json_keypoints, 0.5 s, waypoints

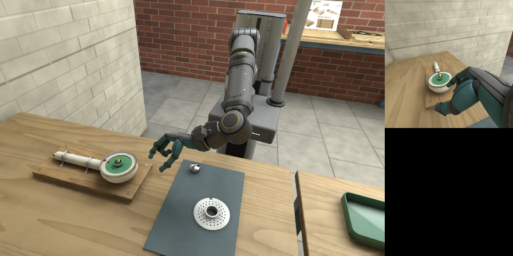R 621 -87 110, 67 -40 -63, -51 -86 0, 27, tips 13 12 105, 13 66 106, 5 36 62. Base. Camera 972 146 518, -75 -30 -59, -39 92 3
{"arm": {"points": [540.7, -39.7, 185.4, 632.8, -67.0, 109.9, 608.9, -107.4, 109.8], "thumb": [12.7, 11.8, 104.6], "index": [13.1, 66.3, 105.6], "middle": [5.3, 36.4, 61.6]}, "base": [0.0, 0.0, 0.000]}

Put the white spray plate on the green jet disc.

{"arm": {"points": [527.9, 66.4, 164.4, 623.8, 51.6, 89.8, 605.1, 7.7, 89.9], "thumb": [13.1, 11.9, 104.6], "index": [13.1, 66.5, 105.6], "middle": [5.3, 36.4, 61.7]}, "base": [0.6, -0.6, 0.000]}
